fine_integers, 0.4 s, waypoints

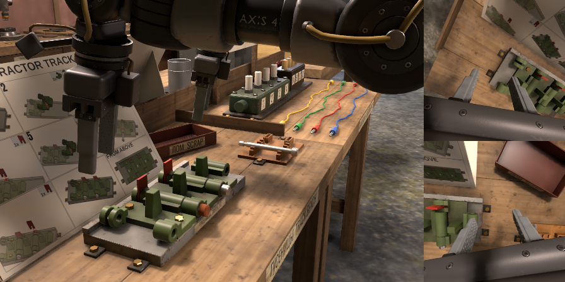R 497 -287 139, 17 -8 -98, -10 -99 6, 62. L 605 85 176, 15 -6 -99, -10 -99 5, 53. Base. Camera 427 618 380, 5 -94 -33, -100 -5 0
49722,-28717,13866,30568,-1373,2712,6194,60468,8549,17605,30758,-1433,2350,5330,0,0,0

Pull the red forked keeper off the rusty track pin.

42329,-24217,12950,31501,-3278,8720,3634,57076,-2800,11418,28428,-4700,8489,4610,27,0,-5
